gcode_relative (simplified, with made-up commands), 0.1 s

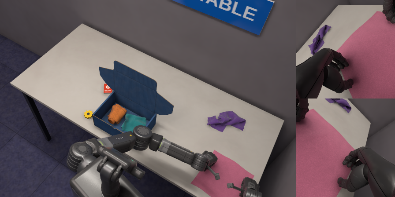R 578 -340 815, 1 0 -100, 95 31 1, 38, tips 15 20 124, 21 73 125, 4 74 125, -12 71 122, -28 73 109. L 549 -135 815, 1 0 -100, -100 3 -1, 37, tips 15 -22 124, 21 -72 125, 4 -74 125, -13 -71 122, -28 -73 110. Base. Camera -176 -316 2297, 44 40 -81, 71 -70 4

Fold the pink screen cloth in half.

T1 G91 G1 X0.0 Y0.0 Z0.0 A0.0 B0.0 C0.0 S30.9
T1 M100 (thumb) 0.1 6.2 -0.1
T1 M100 (index) 0.0 -2.5 -0.2
T1 M100 (ring) 0.0 -2.9 0.0
T1 M100 (little) 0.0 -4.7 0.0
T2 G91 G1 X0.3 Y-0.1 Z-0.3 A0.0 B0.0 C0.0 S0.0
T2 M100 (thumb) 1.2 -8.0 -3.3
T2 M100 (index) 0.0 4.9 -1.2
T2 M100 (middle) 0.0 3.7 -0.2
T2 M100 (ring) 0.0 1.0 0.0
